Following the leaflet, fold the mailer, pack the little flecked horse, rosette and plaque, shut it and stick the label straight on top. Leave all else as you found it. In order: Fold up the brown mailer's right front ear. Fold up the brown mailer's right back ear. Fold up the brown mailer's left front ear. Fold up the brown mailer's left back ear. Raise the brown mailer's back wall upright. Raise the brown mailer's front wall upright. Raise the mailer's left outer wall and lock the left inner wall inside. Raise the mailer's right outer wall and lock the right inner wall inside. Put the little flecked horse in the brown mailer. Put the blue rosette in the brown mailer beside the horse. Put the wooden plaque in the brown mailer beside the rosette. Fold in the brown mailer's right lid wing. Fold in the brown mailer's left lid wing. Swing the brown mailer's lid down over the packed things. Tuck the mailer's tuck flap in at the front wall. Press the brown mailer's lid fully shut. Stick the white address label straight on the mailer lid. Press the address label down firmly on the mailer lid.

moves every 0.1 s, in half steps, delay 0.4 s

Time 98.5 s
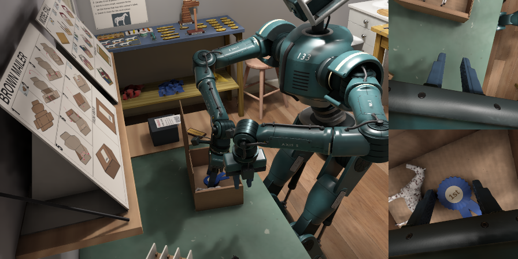C532 R495721519472596500500500600063e496636586 L520685468496597526599500515026e595631435

R503410509e495442517
R502416513e496446522
R497444542
R493476576
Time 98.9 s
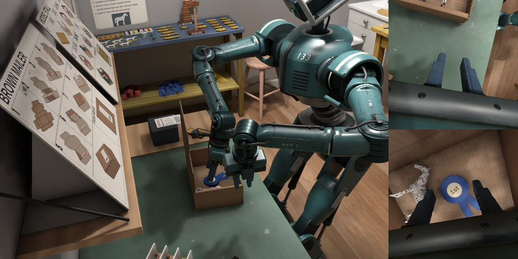C532 R495708519472596500500500600063e495629588 L519685468496597526599500515026e595631435

R489490591
R489492591500500498493
R490490592e493484590
R490490592e501480589
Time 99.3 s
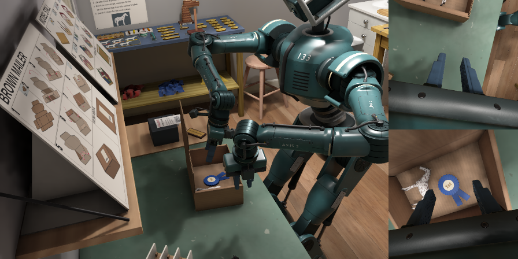C532 R495695529472596500499500600063e492620599 L520685468496597526599500515026e595631435

R489492591
R489496591500502500500
R487502591499514496500
R485512589498526489500
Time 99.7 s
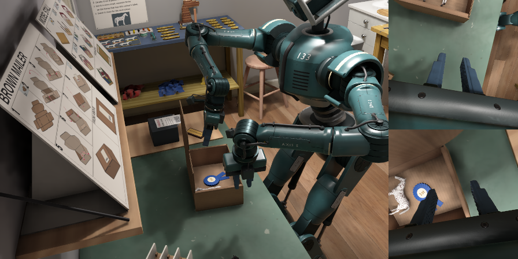C532 R492693549472596499499501600056e491617619 L519685468496597526599500515026e595631435

R483522586496536485500e524516583
R481530586495544481500e529518580
R479532586495550481500e533524579
R480534584495550481500e536526573
